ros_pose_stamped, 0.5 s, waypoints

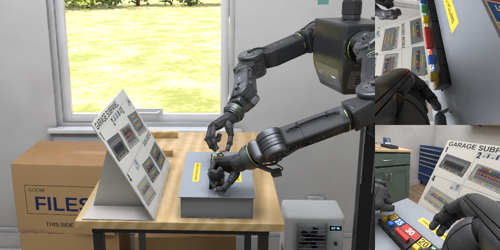R 556 272 133, 6 59 -81, 97 14 17, 24, tips 12 21 104, 20 57 105, 5 57 105, -8 34 55, -18 33 50. L 614 444 75, 63 23 -74, -39 92 -5, 0, tips 15 -29 90, 16 -46 92, 5 -37 56, -8 -35 50, -18 -34 46. Base. Camera 861 1698 619, -14 -95 -27, -99 15 -1
right_pose: {position: {x: 0.5558, y: 0.2715, z: 0.1331}, orientation: {x: -0.602, y: -0.735, z: -0.259, w: 0.173}}
right_gripper: {position: 0.0237}
right_thumb: {thumb_x: 0.0124, thumb_y: 0.0210, thumb_z: 0.1040}
right_index: {index_x: 0.0200, index_y: 0.0571, index_z: 0.1053}
right_middle: {middle_x: 0.0051, middle_y: 0.0574, middle_z: 0.1053}
right_ring: {ring_x: -0.0082, ring_y: 0.0340, ring_z: 0.0553}
right_little: {little_x: -0.0181, little_y: 0.0326, little_z: 0.0501}
left_pose: {position: {x: 0.6136, y: 0.4444, z: 0.0749}, orientation: {x: -0.196, y: 0.912, z: 0.050, w: 0.357}}
left_gripper: {position: 0.0000}
left_thumb: {thumb_x: 0.0147, thumb_y: -0.0292, thumb_z: 0.0901}
left_index: {index_x: 0.0157, index_y: -0.0460, index_z: 0.0915}
left_middle: {middle_x: 0.0052, middle_y: -0.0366, middle_z: 0.0563}
left_ring: {ring_x: -0.0080, ring_y: -0.0346, ring_z: 0.0500}
left_little: {little_x: -0.0177, little_y: -0.0335, little_z: 0.0455}
base: {forward: 0.0000, left: 0.0000, turn_left: 0.000}

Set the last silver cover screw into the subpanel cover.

right_pose: {position: {x: 0.5559, y: 0.2715, z: 0.1331}, orientation: {x: -0.601, y: -0.735, z: -0.263, w: 0.171}}
right_gripper: {position: 0.0244}
right_thumb: {thumb_x: 0.0128, thumb_y: 0.0211, thumb_z: 0.1041}
right_index: {index_x: 0.0200, index_y: 0.0572, index_z: 0.1053}
right_middle: {middle_x: 0.0051, middle_y: 0.0579, middle_z: 0.1053}
right_ring: {ring_x: -0.0083, ring_y: 0.0341, ring_z: 0.0544}
right_little: {little_x: -0.0179, little_y: 0.0325, little_z: 0.0501}
left_pose: {position: {x: 0.6095, y: 0.4425, z: 0.0731}, orientation: {x: -0.197, y: 0.912, z: 0.053, w: 0.357}}
left_thumb: {thumb_x: 0.0150, thumb_y: -0.0320, thumb_z: 0.0888}
left_index: {index_x: 0.0157, index_y: -0.0429, index_z: 0.0902}
left_middle: {middle_x: 0.0052, middle_y: -0.0367, middle_z: 0.0565}
left_ring: {ring_x: -0.0080, ring_y: -0.0346, ring_z: 0.0497}
left_little: {little_x: -0.0177, little_y: -0.0339, little_z: 0.0454}
base: {forward: 0.0000, left: -0.0003, turn_left: 0.000}
